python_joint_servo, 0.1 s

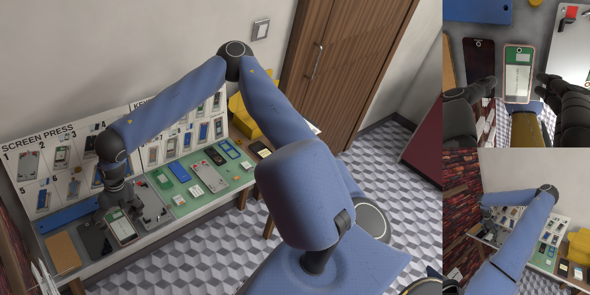R joints 108 12 -107 111 -71 9 -78, 641 98 53, 3 2 -100, -6 -100 -2, 77, tips 0 -50 176, 15 49 178, -15 49 178. Torso joints 596. Base. Camera -37 348 1057, 51 -52 -69, -64 -76 9
arm.servo_j([1.878, 0.210, -1.875, 1.936, -1.231, 0.162, -1.367])
arm.gripper.move(0.077)
arm.move_thumb(0.000, -0.050, 0.176)
arm.move_index(0.015, 0.049, 0.178)
arm.move_middle(-0.015, 0.049, 0.178)
torso.move(0.596)
base.move(0.000, 0.000, 0.000)

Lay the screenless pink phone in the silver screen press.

arm.servo_j([1.875, 0.199, -1.879, 1.912, -1.243, 0.195, -1.382])
arm.move_thumb(0.000, -0.051, 0.176)
arm.move_middle(-0.015, 0.050, 0.178)
